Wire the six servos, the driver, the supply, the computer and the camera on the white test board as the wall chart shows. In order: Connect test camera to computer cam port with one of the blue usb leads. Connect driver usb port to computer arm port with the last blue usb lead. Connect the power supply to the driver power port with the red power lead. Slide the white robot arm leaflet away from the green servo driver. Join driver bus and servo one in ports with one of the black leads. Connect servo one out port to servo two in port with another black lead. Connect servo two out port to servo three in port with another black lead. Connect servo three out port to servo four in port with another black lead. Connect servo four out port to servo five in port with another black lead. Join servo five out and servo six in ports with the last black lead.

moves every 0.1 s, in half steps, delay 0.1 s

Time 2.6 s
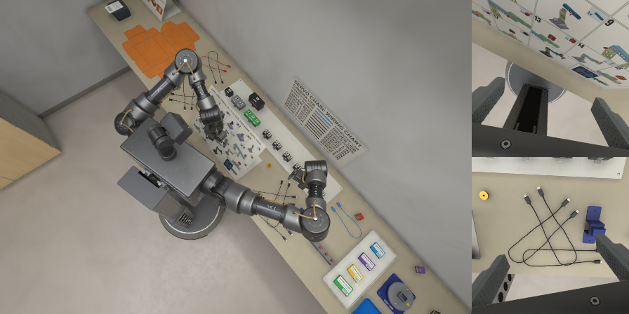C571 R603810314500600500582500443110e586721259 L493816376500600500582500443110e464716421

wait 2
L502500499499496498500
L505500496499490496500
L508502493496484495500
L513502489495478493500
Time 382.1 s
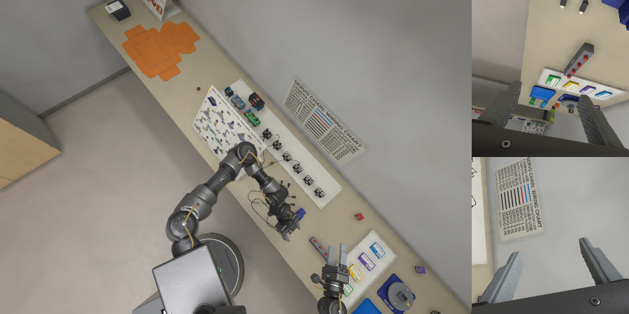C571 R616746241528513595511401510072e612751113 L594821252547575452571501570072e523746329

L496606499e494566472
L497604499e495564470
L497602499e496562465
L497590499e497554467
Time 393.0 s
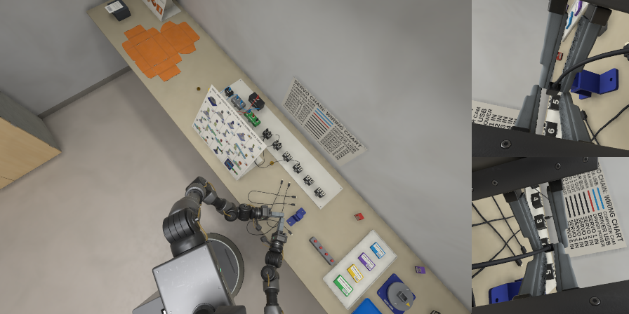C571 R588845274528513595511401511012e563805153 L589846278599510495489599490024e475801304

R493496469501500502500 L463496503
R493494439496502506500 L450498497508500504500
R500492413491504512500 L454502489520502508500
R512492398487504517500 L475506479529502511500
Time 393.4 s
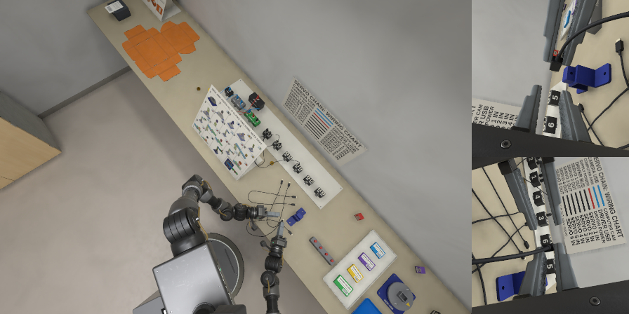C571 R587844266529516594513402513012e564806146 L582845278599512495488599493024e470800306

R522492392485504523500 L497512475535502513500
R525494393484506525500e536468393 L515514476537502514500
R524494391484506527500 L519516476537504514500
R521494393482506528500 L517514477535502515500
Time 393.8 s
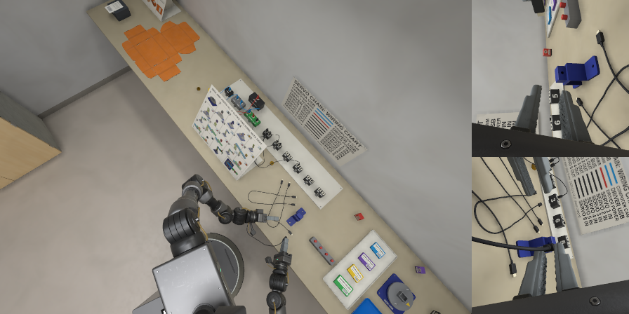C571 R591843244529531591529407522012e570802124 L582848273597522498478596518024e470800306

R521494393480506528500 L515514477535502515500
R521492393480506528500 L516514475535502515500
R518492396479506529500 L518514479535502513500
R514492403479508529500 L517514477535502513500
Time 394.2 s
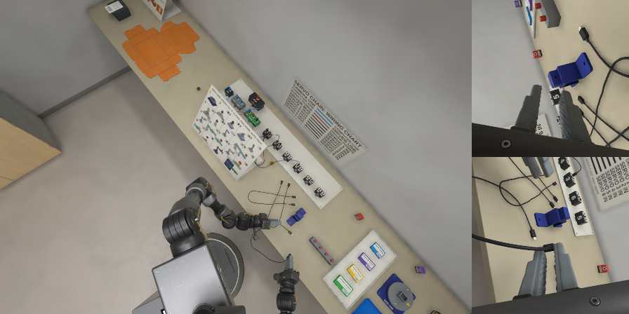C571 R595841223525548584548418532012e576793104 L585851269595532503470586541024e475801303

R512492410479508529500 L515514477535502515500e535508479
R506494421481506530500 L515514477535502515540
R502494429481506530500 L518512479535502515540
R500492436480506528500e535442473 L516514479535502515540
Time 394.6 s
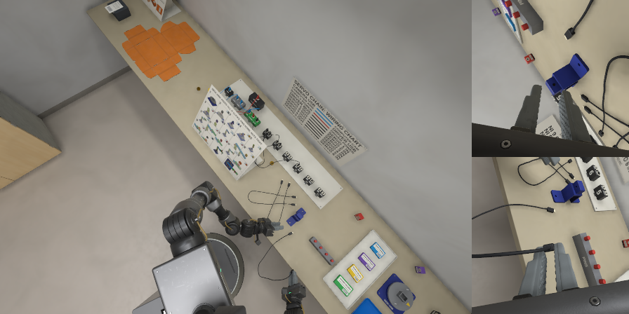C571 R597840205518563575565435540012e582781091 L589854264591540510463570561024e482803299

R496492442479506529500 L518512479537502514540
R492492450479506529500 L516512479537502514531
R490492455479506529500 L517512477535502515500
R488490460479506529500 L515512477535502515500
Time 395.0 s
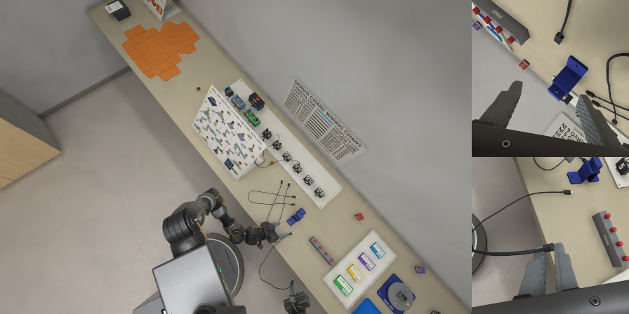C571 R596838193508576565577454544012e588770087 L592856260587545520458548577072e489805291

R483490464479508531500 L516510479535502513500
R480490469479508531500 L516510479535502513500
R477490472477506532500 L516512479535502515500
R477490478479506529500 L514510480533502514500
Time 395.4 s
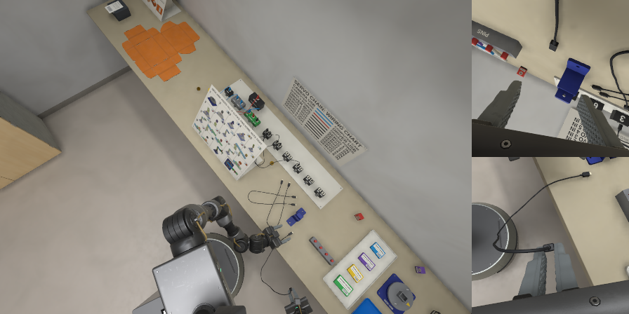C571 R592836186495584554587477544012e593764087 L596858256583547530456524587072e497807282

R479490484482506526500 L513508483529502511500
R483492487486504520500 L510506488522500509500
R487494492490502514500 L507504491515500507500
R490496497493502509500 L504502494510500503500
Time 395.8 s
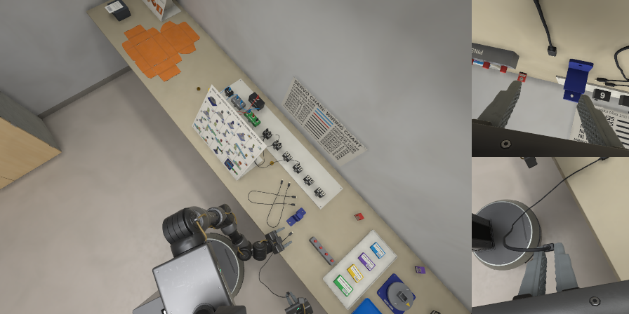C571 R588834182482588544590497543012e597761091 L598860253580547538456503590072e503807272

R496498499
hold
R500500500
hold
Le506496506
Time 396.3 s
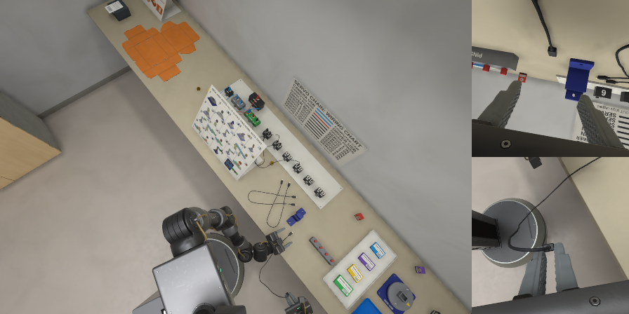C571 R587834182480589542591500542012e598761093 L598860252579546539456500590072e505807270

Le521488516
Le536480523
Le544474527
L501500502501500502500e545472524
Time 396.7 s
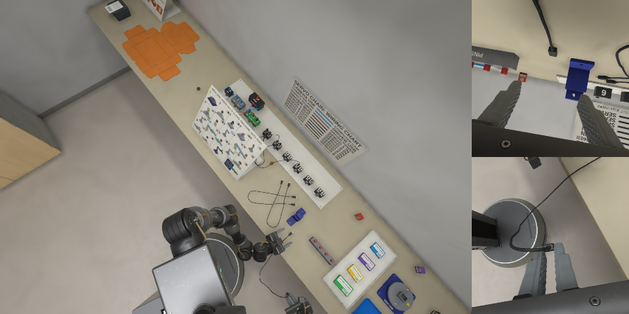C571 R587834182480589542591500542012e598761093 L598860252580546539456500590072e508805272

Le544470522
Le545468520
Le547468517
Le546466515
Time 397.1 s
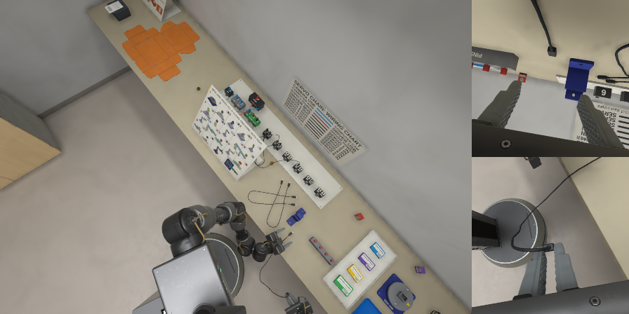C571 R587834182480589542591500542012e598761093 L598860252579546539456500590072e517799276

Le543466514
L504504501498498501460e532474505
L514512503500494500460e512494491
L521520505501488502464
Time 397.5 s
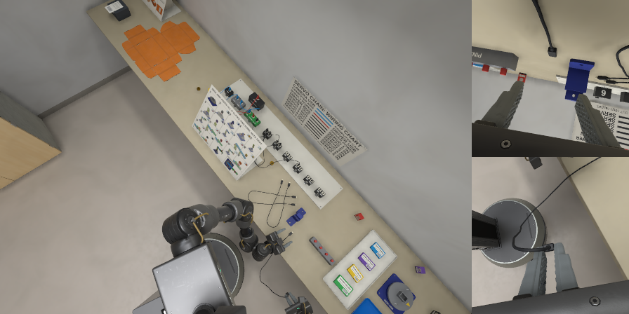C571 R587834182480589542591500542012e598761093 L599861252579546540455500589059e526793279

L525528506499484503500
L525532506498484501500
L522536507500484500500
L515534505500484500500
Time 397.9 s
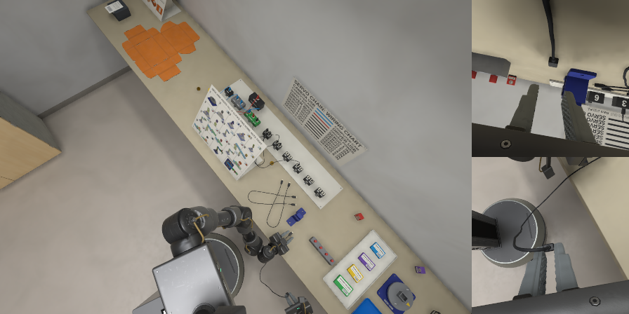C571 R587834182480589542591500542012e598761093 L604867254574547548446500584030e524796271

L510534503501484502500
L507530502499488503500
L504526501
L501520502
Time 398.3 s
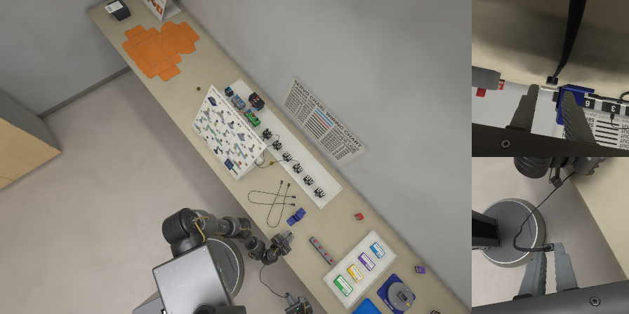C571 R587834182480589542591500542012e598761093 L607873254569547555438500578030e523798258

L501514502
L500508500
hold
hold
